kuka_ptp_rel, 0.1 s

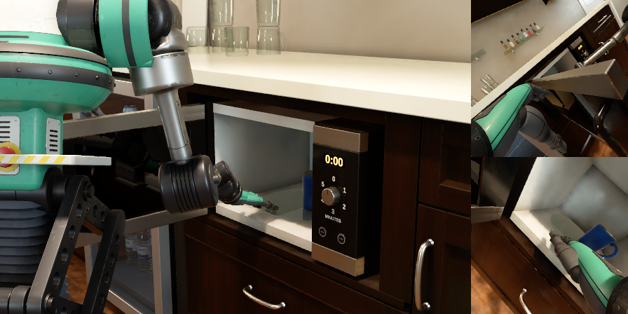R joints 8 12 -2 90 -19 -43 46, 526 -325 -18, 16 -6 -98, 87 -47 17, 28, tips 55 104 74, 26 141 101, 5 154 102, -18 144 99, -40 123 85. L joints 26 32 -15 109 88 -67 -56, 486 74 234, 12 -47 -87, -19 85 -49, 96, tips 15 12 123, 21 -106 124, 4 -106 125, -13 -107 122, -28 -104 102. Torso joints 149. Camera -982 -502 536, 96 13 -23, 12 -99 -2

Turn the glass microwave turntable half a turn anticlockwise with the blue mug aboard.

R: PTP_REL {A1 -1.47, A2 0.08, A3 0.99, A4 1.35, A5 0.04, A6 -0.50, A7 0.46}
R: GRIP(26.7)
